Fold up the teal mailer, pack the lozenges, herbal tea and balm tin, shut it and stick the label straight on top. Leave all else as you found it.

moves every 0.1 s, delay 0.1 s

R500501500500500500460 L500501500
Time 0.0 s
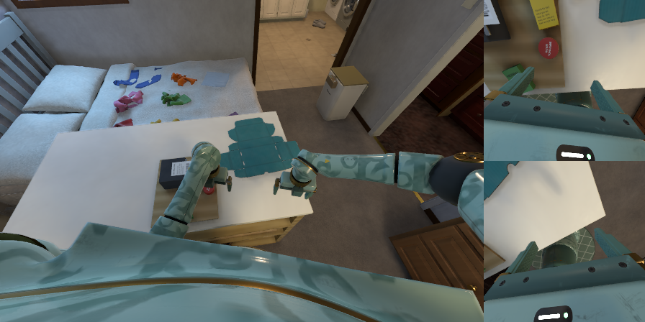C556 R550662319500600501598500482110e599568284 L476664327500600500598500482110e452612259 E509556

R501494501500501500460
R502482502500503500460
R505466505500505500460
R507451507500507500460
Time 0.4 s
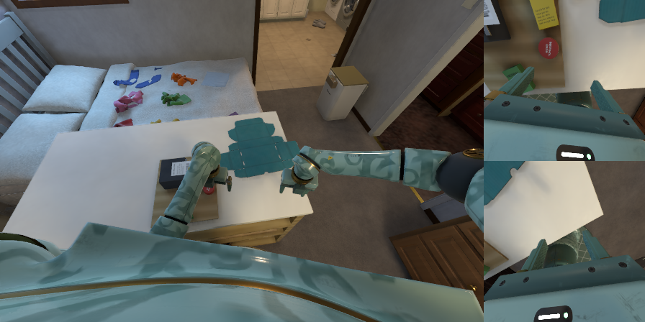C556 R551656320500600501598500479055e601566284 L476664327500600499598500482110e452612259 E509556

R508441509500508500488
R508438509499509500500
R508438509499509500500
R508438509499509500500
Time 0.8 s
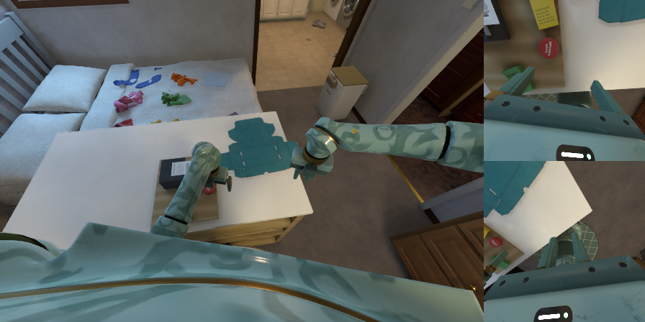C556 R554632323500600501595500468028e608552284 L476664327500600499598500482110e452612259 E509556

R509437508499509499500
R508437508500509499500
R508437509500509500500
R508438509499509500500
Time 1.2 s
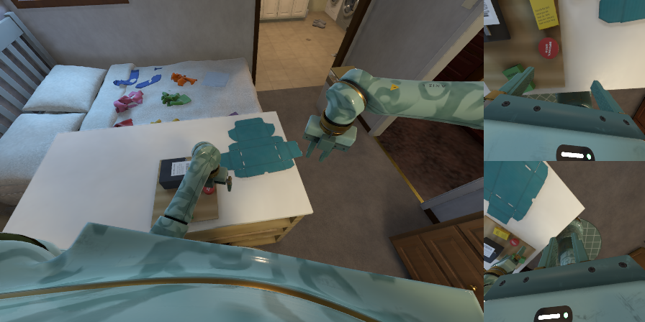C556 R558605326500600501590500456028e613537283 L476664327500600499598500482110e452612259 E509556

R509438509499509500500
R508438509500509500500e500467494
R508438509500509500500e497468495
R508440508499509499500
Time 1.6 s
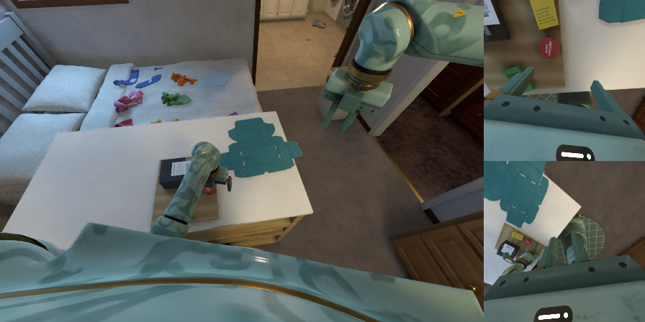C556 R562578330500600501583501445028e614523280 L476664327500600499598500482110e452612259 E509556

R507448507499508499500
R505461505500506500500
R502477503500503500500
R501491501
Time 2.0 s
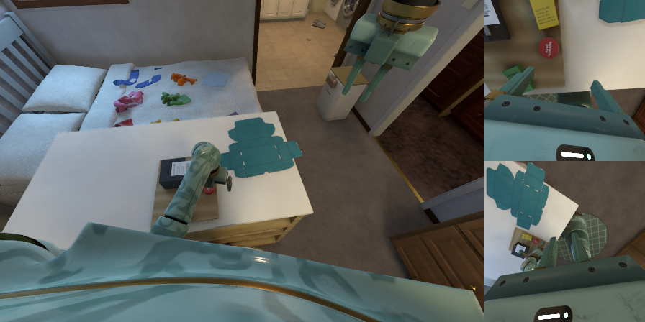C556 R564558333500600500577500436028e612511278 L476664327500600499598500482110e452612259 E509556

hold
hold
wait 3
R500502500
hold
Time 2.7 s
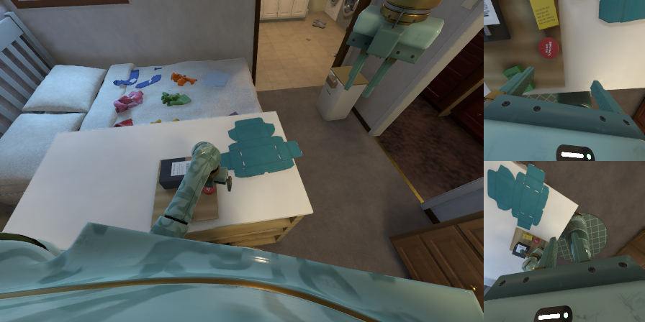C556 R564557333500600500577500436028e611510278 L476664327500600499598500482110e452612259 E509556

R500502499
hold
hold
hold
L500500501501501500500
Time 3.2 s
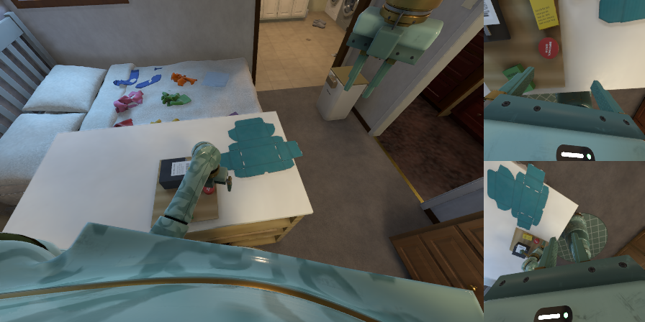C556 R564557333500600500577500436028e611510278 L476664327500600499598500482110e452612259 E509556

L500498505502503500500
L500495509504506501500
L501490514506508501500
L502486518508511502500e499498507
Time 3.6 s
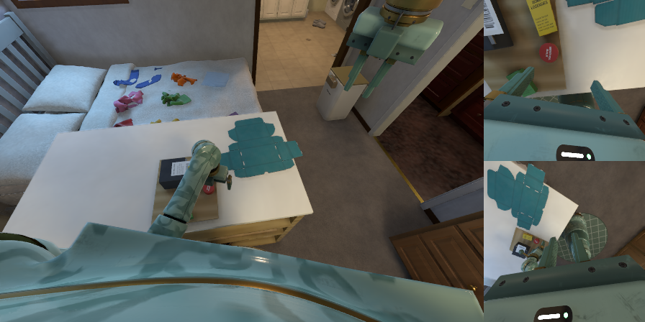C556 R564557333500600500577500436028e611510278 L476662329499600504597502476110e451612260 E509556

L503482523510515503500e499498509
L503478526511518503500e496498511
L504473529513520504500e494497513
L506468531515523506500e493496514
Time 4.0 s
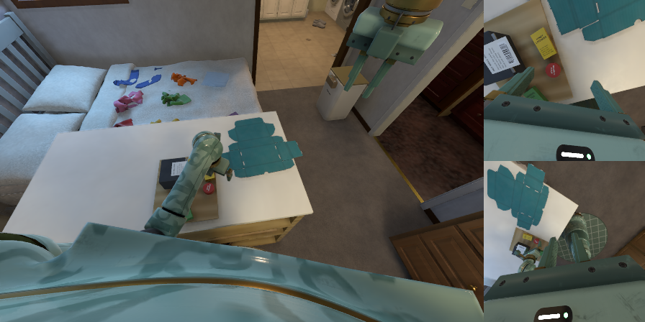C556 R564557333500600500577500436028e611510278 L478651341498598521587512453110e448611265 E509556

L508464532517526508500e491496516
L511459532518528510500e490495517
L513454531520530512500e489494518
L514450529521532515500e487492519
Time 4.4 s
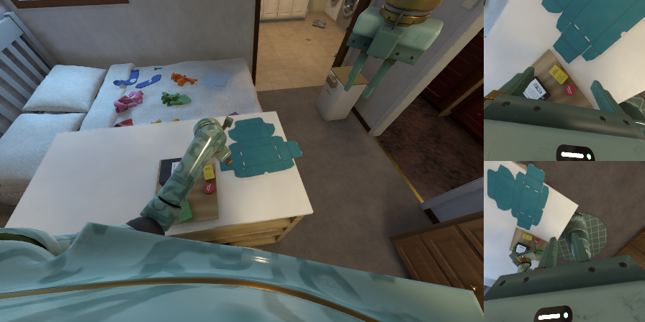C556 R564557333500600500577500436028e611510278 L482634355499588547559538429110e444609272 E509556

L517447525522533518500e486491521
L520444521523534520500e486490522
L522442516524535523500e485489522
L524441511526536527500e484486522
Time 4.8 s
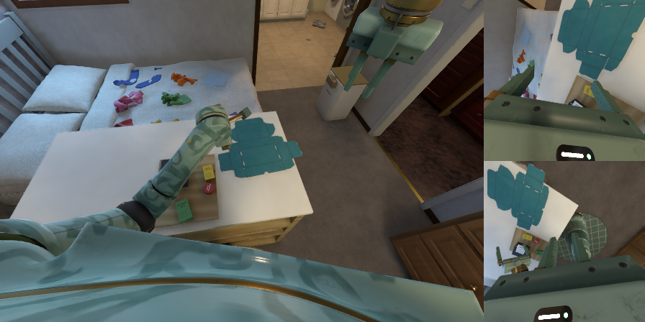C556 R564557333500600500577500436028e611510278 L489613363505572570513569428110e439606279 E509556

L526441504528536530500e482484522
L529441498530535532500e481482523
L533442496532533527500e480480524
L534449502528526511500e483481521
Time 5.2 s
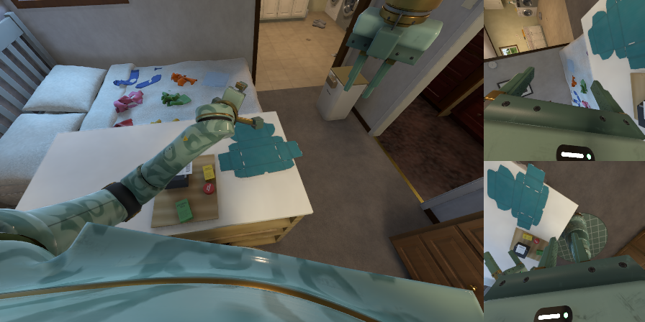C556 R564557333500600500577500436028e611510278 L503585364525539589446582479110e430598290 E509556

L532458509522519495500
L529462512517517487500
L527463509516518486500
L525461503516519487500
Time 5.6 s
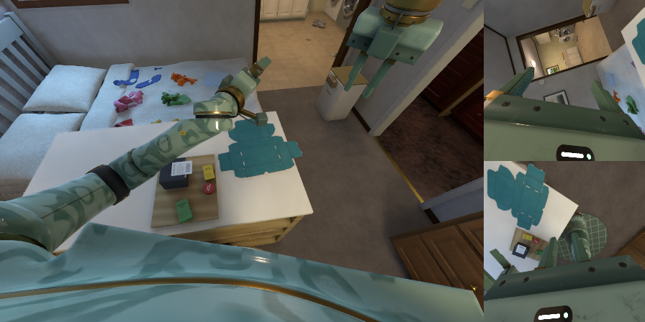C556 R564557333500600500577500436028e611510278 L516567368551509585456588517110e425591297 E509556

L523459498518520489500
L520456494520521491500e489479516
L519455489522522494500e488475518
L517460483522523497500e489473517
